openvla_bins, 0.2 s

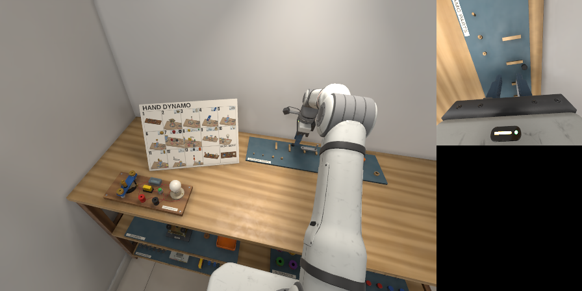R 373 -26 932, -1 70 71, 28 -68 68, 32. Base. Camera 730, 0 -71 -71

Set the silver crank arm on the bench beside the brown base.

152 131 141 125 124 123 74 128 128 128
